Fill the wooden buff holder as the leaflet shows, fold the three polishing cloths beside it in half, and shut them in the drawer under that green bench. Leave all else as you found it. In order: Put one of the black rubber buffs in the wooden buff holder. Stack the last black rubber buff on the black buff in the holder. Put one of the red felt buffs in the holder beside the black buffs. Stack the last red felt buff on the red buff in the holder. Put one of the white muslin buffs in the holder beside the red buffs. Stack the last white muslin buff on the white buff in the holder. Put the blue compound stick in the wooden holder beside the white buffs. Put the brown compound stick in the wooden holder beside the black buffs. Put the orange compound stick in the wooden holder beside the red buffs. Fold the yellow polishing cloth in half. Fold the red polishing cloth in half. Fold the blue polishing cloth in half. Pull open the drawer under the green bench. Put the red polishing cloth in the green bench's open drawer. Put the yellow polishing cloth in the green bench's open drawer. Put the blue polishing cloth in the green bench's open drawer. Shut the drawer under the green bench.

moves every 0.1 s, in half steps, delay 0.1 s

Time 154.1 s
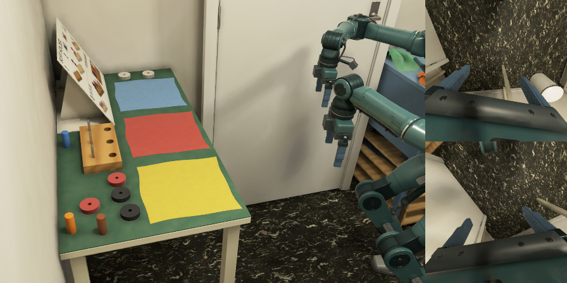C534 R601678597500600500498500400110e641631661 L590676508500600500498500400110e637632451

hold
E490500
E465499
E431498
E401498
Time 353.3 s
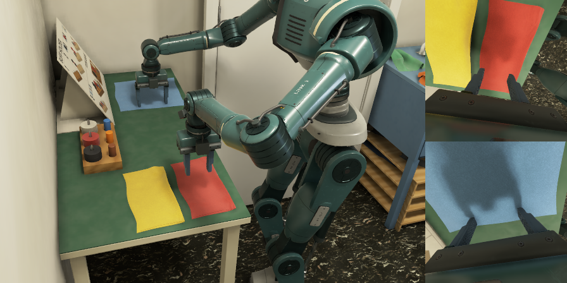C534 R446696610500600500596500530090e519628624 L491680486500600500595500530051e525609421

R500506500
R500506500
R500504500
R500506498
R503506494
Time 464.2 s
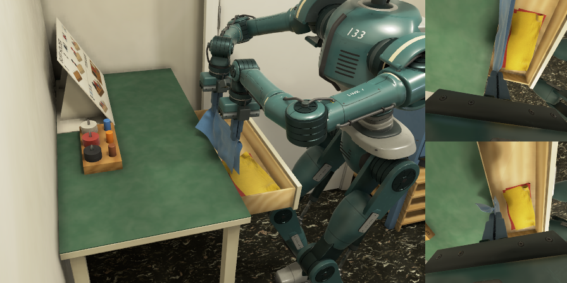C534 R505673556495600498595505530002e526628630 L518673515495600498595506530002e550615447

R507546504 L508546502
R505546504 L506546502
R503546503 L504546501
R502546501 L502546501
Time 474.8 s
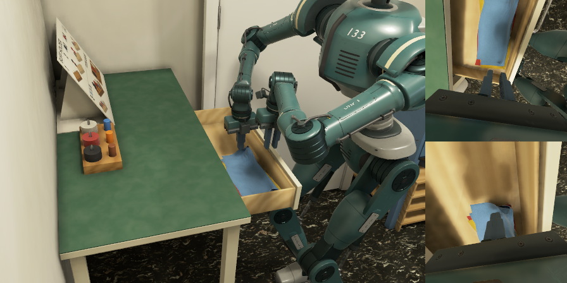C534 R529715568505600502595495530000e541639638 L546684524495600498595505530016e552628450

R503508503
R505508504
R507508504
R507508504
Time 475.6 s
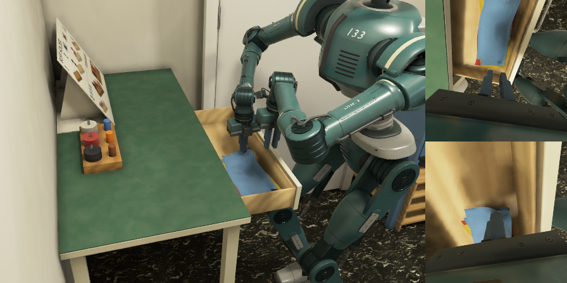C534 R532718570505600502595495530000e542640639 L546684524495600498595505530016e552628450

R510504503
R510504501
R510504503
R511504504
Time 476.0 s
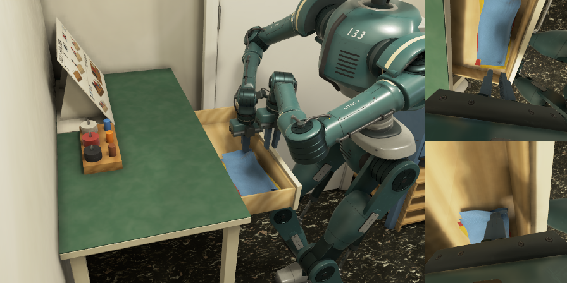C534 R534719570505600502595495530000e543640640 L546684524495600498595505530016e552628450

R511504504
R510504503
R508504502
R506504502
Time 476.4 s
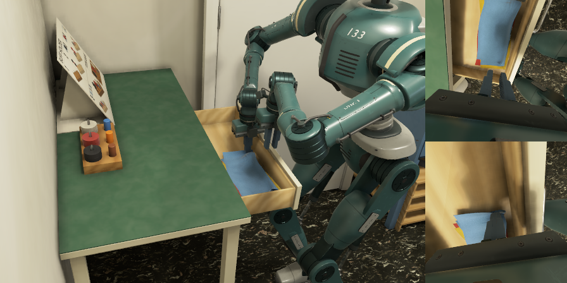C534 R536720571505600502595495530000e544640640 L546684524495600498595505530016e552628450

R506502502
hold
R502502501
hold
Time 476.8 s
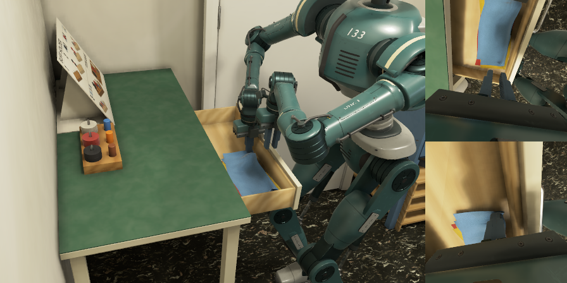C534 R537720571505600502595495530000e544640640 L546684524495600498595505530016e552628450

hold
hold
R500494500
R500486500
R498478499
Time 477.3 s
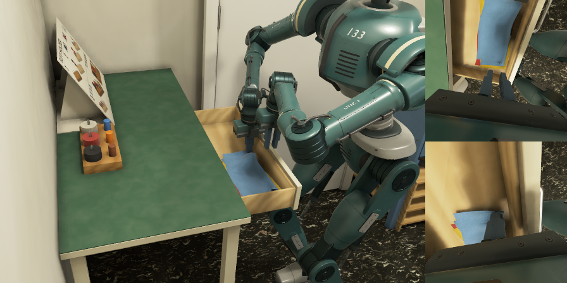C534 R537719571505600502595495530000e544640641 L546684524495600498595505530016e552628450

R498474499
R498468499
R499460497499500502510
R495452494497502501507
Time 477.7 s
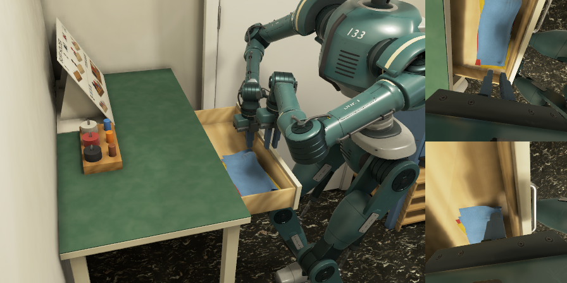C534 R537712571504600502595495530000e544637642 L546684524495600498595505530016e552628450

R494448494499502504511
R490446491498500506500
R488448490498498508507
R488454490498500508500
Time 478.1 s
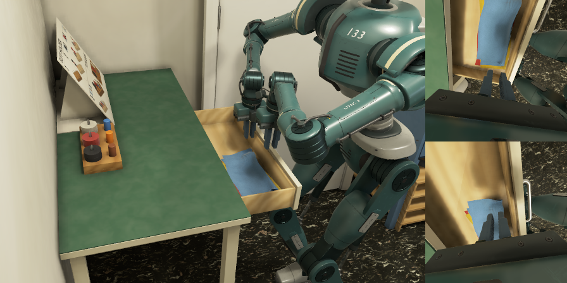C534 R535701569500600500595500530015e542633643 L546684524495600498595505530016e552628450

R490462491498500508503
R492470491498500506500
R494478494499500504500
R497484495
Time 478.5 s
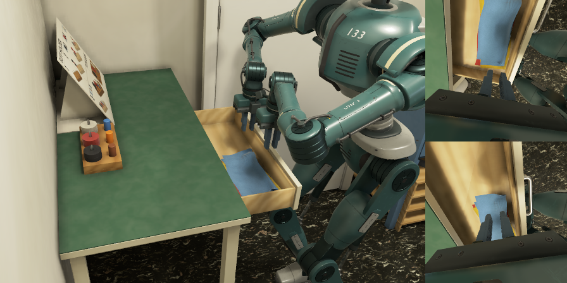C534 R533694568496600498595504529018e541632643 L546684524495600498595505530016e552628450

R497488497499500502500
hold
hold
hold
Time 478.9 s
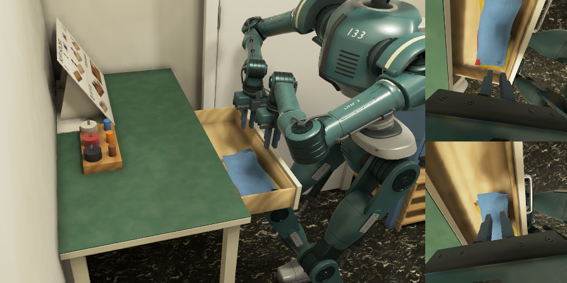C534 R533692567495600498595505529018e541632643 L546684524495600498595505530016e552628450

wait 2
B496500500
B485500500
B470500500
B456500500
B447500500
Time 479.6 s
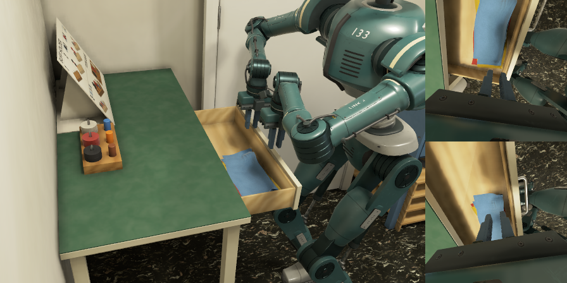C534 R541692570495600498595505529018e552632647 L554684527496600498595505530016e563628454

L502500501 B444500501
B445500501
B453500500
B464500500
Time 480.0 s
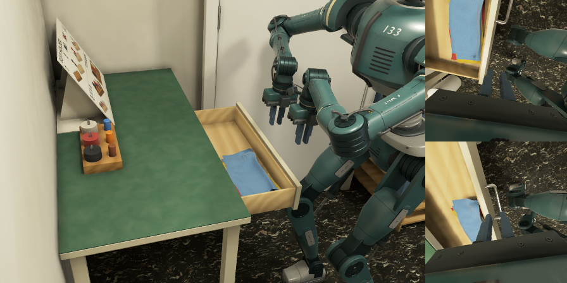C534 R564692577495600498595506530018e573632653 L577684534495600498595505530016e586628461

B478500500
hold
hold
hold
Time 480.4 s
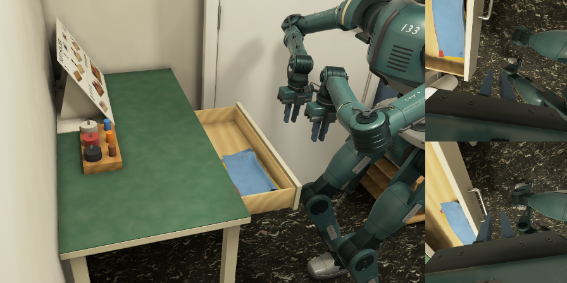C534 R571692579495600498595506530018e579632655 L585684536495600498595505530016e591628462

hold
hold
hold
R498504499499500504500
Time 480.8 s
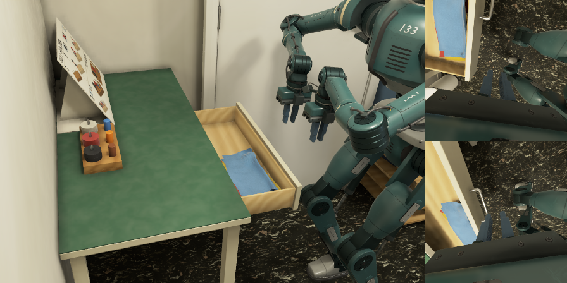C534 R571692579495600498595505530018e579632655 L584684536495600498595505530016e591628462

R498508499498500508503
R498512499496500511500
R496514499495500515500
R494518498493500521500
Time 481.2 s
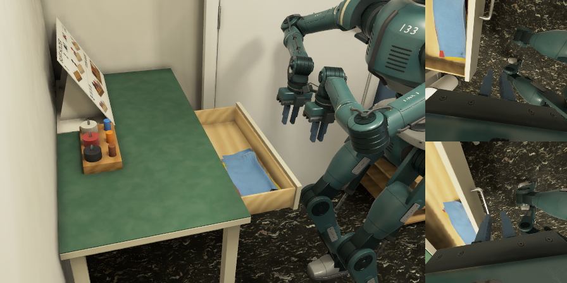C534 R570694579488599496595512529021e580632656 L584684536495600498595505530016e591628462

R494522498494500525503
R492526498493500529500
R490528497490500532500
R490528499490500532500
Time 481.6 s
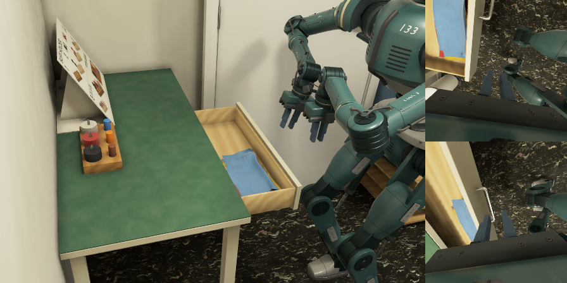C534 R569699578469595491591532528024e585635658 L584684536495600498595505530016e591628462

R492528498489500534503
R493528496489498534500
R493528496491498535500
R490526497491500535500
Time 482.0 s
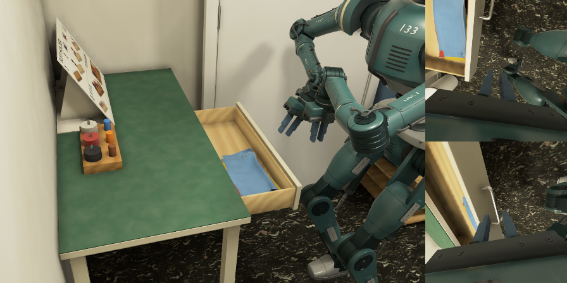C534 R567705577447583483580555525027e591639659 L584684536495600498595505530016e591628462

R490526497489500534504
R490524497489500534500
R489522494490498532500
R485524493492498527500
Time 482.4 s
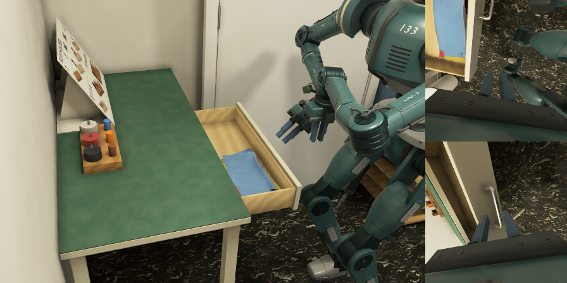C534 R565711577428566478563575519031e597645657 L584684536495600498595505530016e591628462

R479528493494500519500
R473526492497500510500
R471524491
R473518492
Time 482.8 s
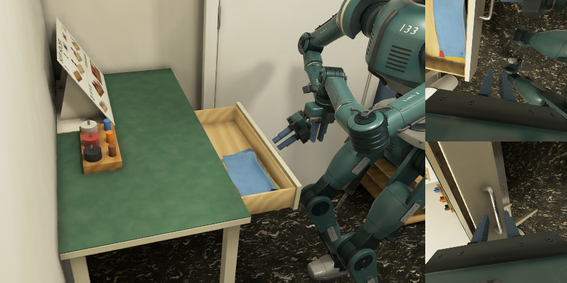C534 R560716575421556475553583517031e597649654 L584684536495600498595505530016e591628462

R477514495
R485508495
R492506498
R496504499
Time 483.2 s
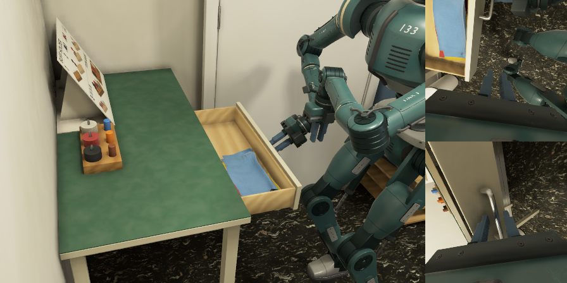C534 R556719574421556475554583517031e596650652 L584684536495600498595505530016e591628462

Re492500498
hold
hold
R502500501500500500496
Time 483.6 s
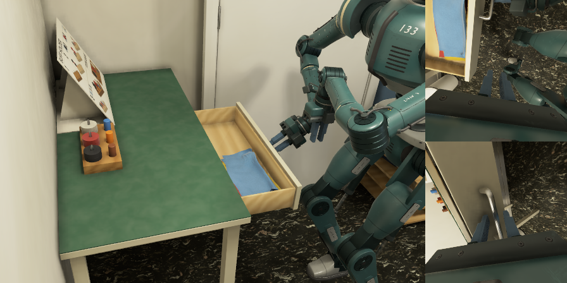C534 R556719574421556475554583517031e595650652 L584684536495600498595505530016e591628462

hold
R500500500
R500500500500500500496
hold
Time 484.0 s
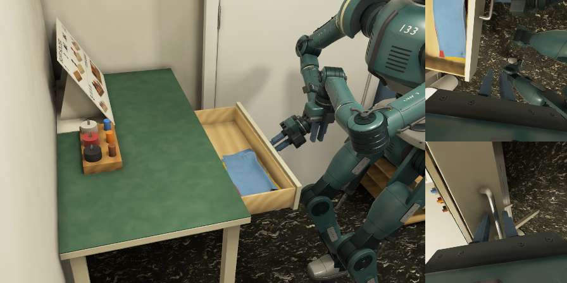C534 R556719574421556475554583517023e595650652 L584684536495600498595505530016e591628462

R500500500500500500496
hold
R500500500500500500496
hold
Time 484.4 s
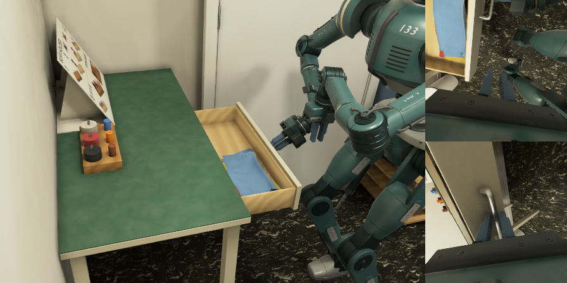C534 R556719574421556475554583517015e595650652 L584684536495600498595505530016e591628462

R500500500500500500496
hold
R498498499500500500497
hold
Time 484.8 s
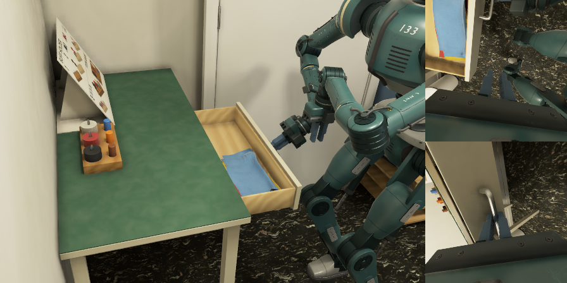C534 R556720574421556475554583517010e595650652 L584684536495600498595505530016e591628462

hold
hold
R498498499499500502497
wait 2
R494498498
R489498496
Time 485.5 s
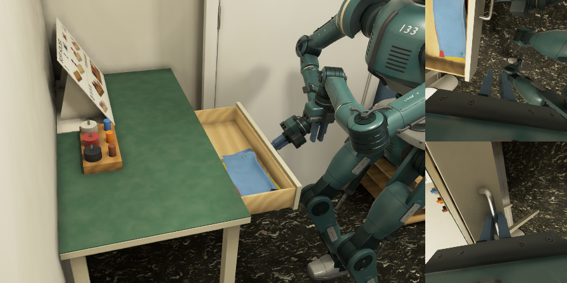C534 R556720574421556475554583517010e595650652 L584684536495600498595505530016e591628462

R481496494
R475496492
R469496490499500502500
R464496489499500504500
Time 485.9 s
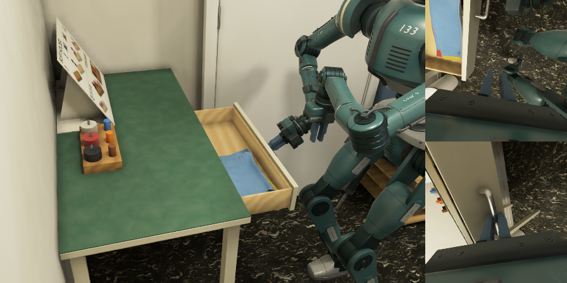C534 R552720572421556475554583517010e594650651 L584684536495600498595505530016e591628462

R458496487
R454496486
R454496486499500504500
R452494485
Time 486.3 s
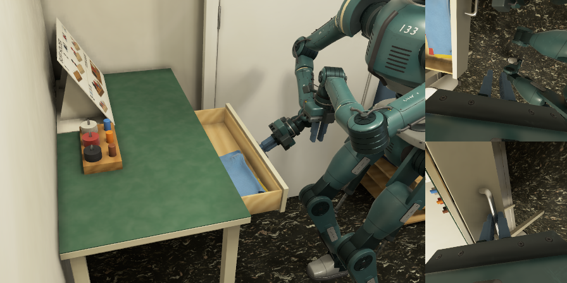C534 R543720570420555475552584516010e591651648 L584684536495600498595505530016e591628462

R454494486
R454494486e478500483
R456494486499500504500e478500483
R454494486
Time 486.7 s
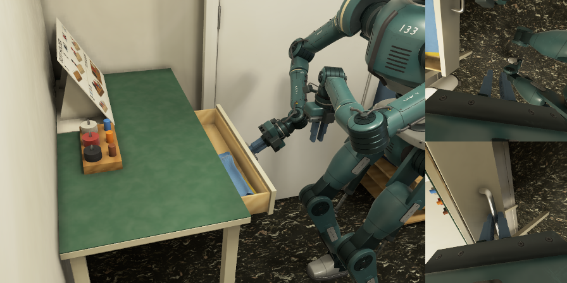C534 R533720567420554475552584516010e587652645 L584684536495600498595505530016e591628462

R454492486499500504500
R456492486
R456492486499500504500
R456492486
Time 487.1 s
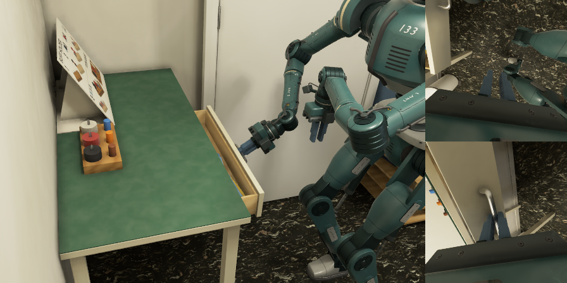C534 R524720564419553475551585516010e584652641 L584684536495600498595505530016e591628462

R456492486499500504500
R456492486
R456492486499500504500
R458490487
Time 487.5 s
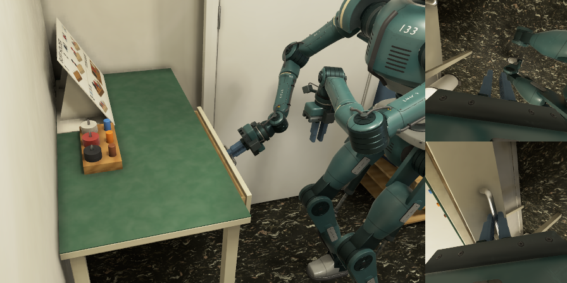C534 R514720561419552474550585516010e580653636 L584684536495600498595505530016e591628462

R458490487499502504500
R458490487e480498477
R462490488499500504500e481496479
R469490490499500504500e488498484
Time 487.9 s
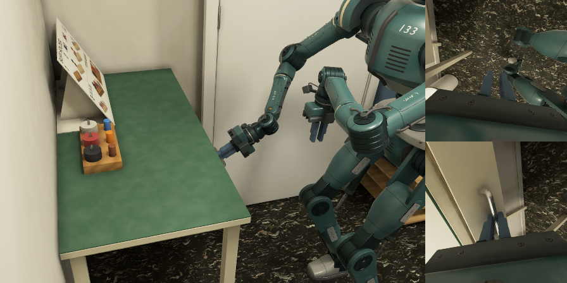C534 R505720558418552474549586516010e576653631 L584684536495600498595505530016e591628462

R477490493499500504500e492500487
R481490494
R485490495
R490490497
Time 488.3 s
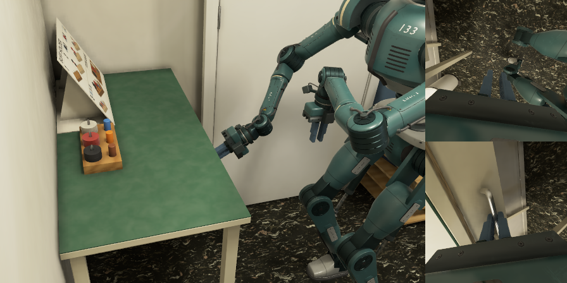C534 R501720557418551474549586515010e575653629 L584684536496600498595505530016e591628462

R496490499499500504500
hold
hold
R498490499
R496490499
